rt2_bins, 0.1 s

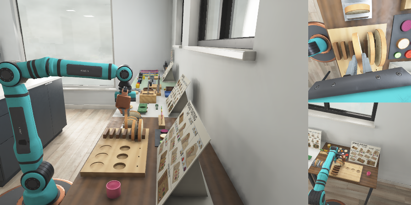R 557 -132 147, 0 0 -100, 97 -23 0, 15. Base. Camera 318 -1196 520, 34 90 -27, 94 -35 1

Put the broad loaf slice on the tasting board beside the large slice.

0 129 125 122 129 128 124 232 128 128 128
